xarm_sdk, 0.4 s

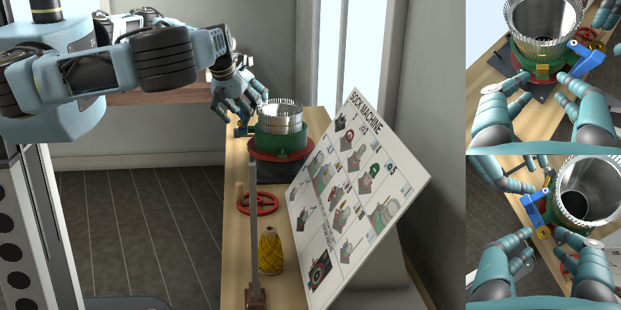R 447 78 928, 21 36 -91, 86 -51 0, 33, tips 19 -24 131, 19 24 131, -19 24 131, -19 -25 131. L 490 202 895, 39 -55 -74, -82 -58 0, 38, tips 19 27 131, 19 -27 131, -19 -27 131, -19 27 131. Base. Camera 446 -1002 1321, -2 91 -42, 100 0 -4
right.set_servo_cartesian([447.5, 77.6, 928.3, -179.9, -24.8, 59.6])
right.set_gripper_position(248)
right.move_thumb(18.7, -24.3, 130.7)
right.move_index(18.6, 24.5, 131.2)
right.move_middle(-18.6, 24.5, 131.1)
right.move_ring(-18.6, -24.5, 130.8)
left.set_servo_cartesian([489.7, 201.9, 894.7, -180.0, -42.4, -54.8])
left.set_gripper_position(290)
left.move_thumb(18.8, 27.4, 131.1)
left.move_index(18.6, -26.8, 131.3)
left.move_middle(-18.6, -26.8, 130.9)
left.move_ring(-18.6, 27.2, 131.0)
base.move(0.0, 0.0, 0.0)

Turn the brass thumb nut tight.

right.set_servo_cartesian([448.4, 75.6, 917.4, -179.8, -25.0, 63.1])
right.set_gripper_position(249)
right.move_index(18.6, 24.1, 131.1)
right.move_middle(-18.6, 24.6, 131.1)
right.move_ring(-18.6, -25.0, 130.8)
left.set_servo_cartesian([492.1, 197.3, 882.2, -180.0, -42.4, -54.8])
left.set_gripper_position(287)
left.move_index(18.6, -26.9, 131.3)
left.move_middle(-18.6, -26.9, 130.9)
left.move_ring(-18.6, 27.3, 131.0)
base.move(0.0, 0.2, 0.0)
